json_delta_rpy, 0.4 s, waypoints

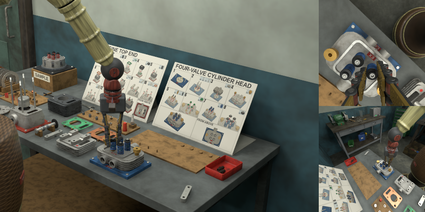R 518 115 104, 0 0 -100, -100 -6 0, 21. Base. Camera 596 -1530 929, 5 92 -38, 100 -4 3

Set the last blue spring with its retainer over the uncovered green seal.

{"arm": {"position": {"x": -0.2, "y": -0.1, "z": -6.7}, "rotation": {"roll": 0.1, "pitch": 0.0, "yaw": -0.1}, "grip": 0.00}, "base": {"forward": 0.2, "left": 0.0, "turn_left": 0.0}}
